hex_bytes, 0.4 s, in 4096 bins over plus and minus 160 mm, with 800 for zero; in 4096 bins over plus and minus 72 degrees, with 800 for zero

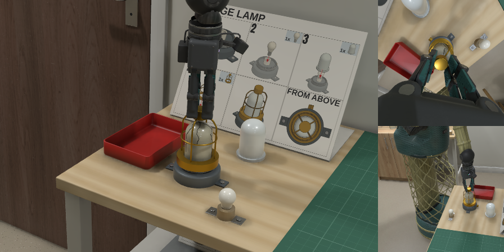R 47 515 1147, 0 100 1, -9 1 -100, 29. Camera 678, 2 44 90, 100 -5 0

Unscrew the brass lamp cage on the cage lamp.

8008018007FC7F98989FE
